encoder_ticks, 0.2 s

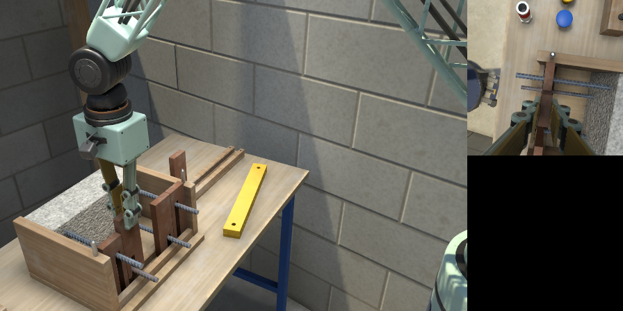R joints -24 39 105 0 36 -76, 720 306 216, 0 0 -100, 98 17 0, 17. Torso joints 162. Camera 44 744 814, 56 -66 -50, -77 -64 -1
1775,2489,3245,2045,2457,1186,17,162

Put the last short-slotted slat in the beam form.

1775,2504,3251,2045,2435,1186,0,162
